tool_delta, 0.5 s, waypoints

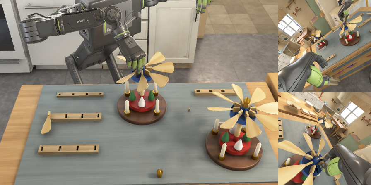R -6 780 1016, 4 100 -5, 66 -6 -75, 0, tips 15 39 124, 16 54 125, 6 45 63, -10 43 56, -22 42 51. L 267 698 1361, 0 100 0, -7 0 100, 32, tips 15 -23 124, 24 -71 125, 6 -70 126, -10 -40 66, -21 -39 60. Base. Camera 1008, 0 66 75, 100 0 0

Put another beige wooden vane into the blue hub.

R500499513500500500500t504521491i504478489m500500500r500500500l501500501 L500500500500500500501t500500500i500499500m500499500r500500500l499500500 B500500500
